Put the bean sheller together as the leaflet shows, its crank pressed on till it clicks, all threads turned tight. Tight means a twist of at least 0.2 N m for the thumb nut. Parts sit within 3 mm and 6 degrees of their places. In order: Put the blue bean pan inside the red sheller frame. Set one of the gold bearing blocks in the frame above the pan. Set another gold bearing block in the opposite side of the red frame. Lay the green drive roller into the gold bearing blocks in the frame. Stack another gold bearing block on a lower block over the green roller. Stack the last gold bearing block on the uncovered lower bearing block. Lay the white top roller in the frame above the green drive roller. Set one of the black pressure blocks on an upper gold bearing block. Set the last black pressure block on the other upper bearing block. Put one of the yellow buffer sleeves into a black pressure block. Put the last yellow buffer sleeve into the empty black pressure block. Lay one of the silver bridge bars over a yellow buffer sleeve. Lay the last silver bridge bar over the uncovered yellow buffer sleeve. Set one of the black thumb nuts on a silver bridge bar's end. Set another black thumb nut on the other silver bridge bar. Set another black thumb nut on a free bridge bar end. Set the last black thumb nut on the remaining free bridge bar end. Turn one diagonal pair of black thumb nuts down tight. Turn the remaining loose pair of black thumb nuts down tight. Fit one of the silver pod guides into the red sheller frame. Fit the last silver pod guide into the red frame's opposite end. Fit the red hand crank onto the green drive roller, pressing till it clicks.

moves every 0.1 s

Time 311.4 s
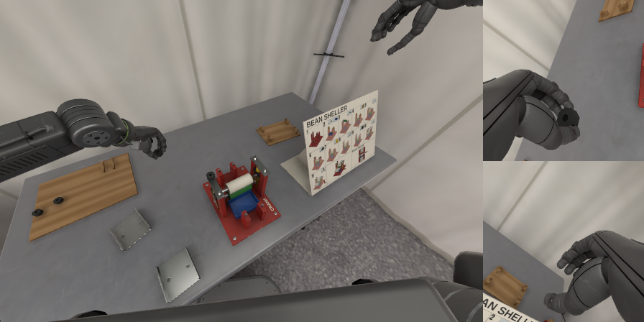C550 R582528358488596527460471587035t512515604i518563605m503563605r489564602l477565592e622539273 L442593337500600500473500404018t513477604i520446605m504446605r492465547l482465542e379549262

L577495503500512499500
L577497503500512500500
L577499503500512500500
L576499503500512500500e544496551
L576499503500512499500e548495548
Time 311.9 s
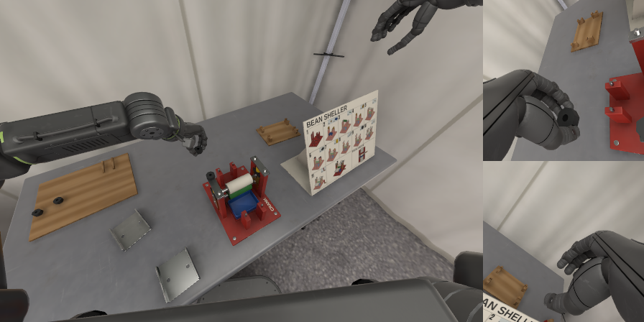C550 R582528357488596527460471587035t512515604i518563605m503563605r489564602l477565592e622539273 L470592338499600499459499409018t513477604i520446605m504446605r492465547l482465542e393549283

L576499503500512499500
L577499503500512499500
L577500503501512499500
L576500503501512499500
L567506502501510499500e554503526
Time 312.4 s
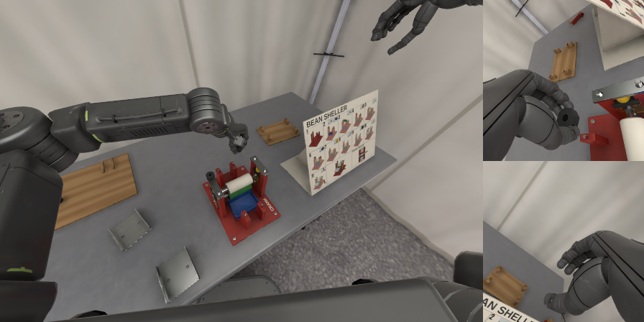C550 R582527357488596527460471587035t512515604i518563605m503563605r489564602l477565592e622539273 L503592340499600499444499417018t513477604i520446605m504446605r492465547l482465542e414548299

L551518501501508499500
L532523500501505499500t501479493i498512496r499499500
L515518500
L505509500
hold
